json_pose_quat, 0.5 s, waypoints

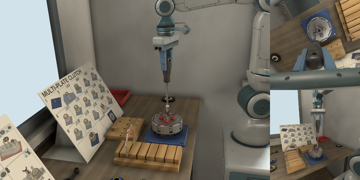R 399 43 1109, -1 0 -100, 37 93 0, 31. Base. Camera 230 1056 1402, 27 -90 -35, -96 -26 -6
{"arm": {"position": [0.399, 0.043, 1.109], "rotation": [0.004, -0.186, -0.982, 0.002], "gripper": 0.031}, "base": [0.000, 0.000, 0.000]}

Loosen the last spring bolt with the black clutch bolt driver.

{"arm": {"position": [0.399, 0.043, 1.123], "rotation": [0.002, -0.209, -0.978, 0.005], "gripper": 0.000}}
